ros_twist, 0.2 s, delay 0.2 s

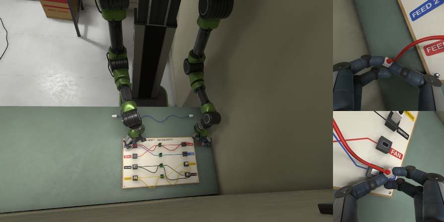R 556 -142 41, 49 -25 -83, 40 -79 47, 0, tips 0 -10 129, 12 15 132, -12 -2 126. L 553 306 21, 48 31 -82, -39 -76 -52, 1, tips 0 10 130, 12 -15 131, -12 -1 127. Base. Camera 844 -161 1162, -40 20 -89, 8 98 18

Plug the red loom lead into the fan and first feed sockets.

right_twist: {linear: {x: 0.034, y: 0.014, z: 0.012}, angular: {x: 0.40, y: -0.29, z: -0.44}}
right_gripper: {position: 0.000}
right_thumb: {thumb_x: 0.000, thumb_y: -0.001, thumb_z: 0.007}
right_index: {index_x: 0.000, index_y: 0.000, index_z: 0.000}
right_middle: {middle_x: 0.000, middle_y: 0.000, middle_z: 0.000}
left_twist: {linear: {x: -0.003, y: -0.076, z: 0.028}, angular: {x: -0.43, y: -0.31, z: 0.43}}
left_gripper: {position: 0.000}
left_thumb: {thumb_x: 0.000, thumb_y: 0.000, thumb_z: 0.000}
left_index: {index_x: 0.000, index_y: 0.000, index_z: 0.000}
left_middle: {middle_x: 0.000, middle_y: 0.000, middle_z: 0.000}
cmd_vel: {linear: {x: 0.000, y: 0.000}, angular: {z: 0.00}}
